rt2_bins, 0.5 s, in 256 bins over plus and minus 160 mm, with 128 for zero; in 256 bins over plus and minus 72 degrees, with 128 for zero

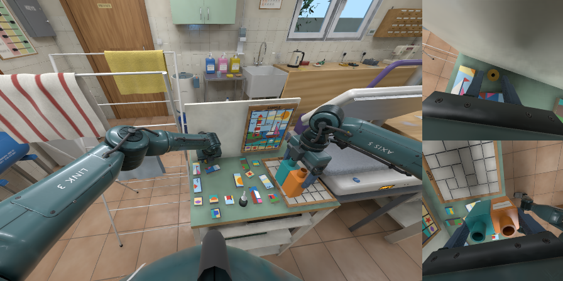R 430 -283 185, 0 0 -100, -98 -21 0, 95. L 624 32 33, 40 12 -91, 27 -96 -1, 39. Base. Head 1 39. Camera 115 1 575, 78 1 -63, 2 -100 0

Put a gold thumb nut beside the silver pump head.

0 128 128 128 128 128 128 44 132 129 117 128 128 128 165 128 128 128 128 128
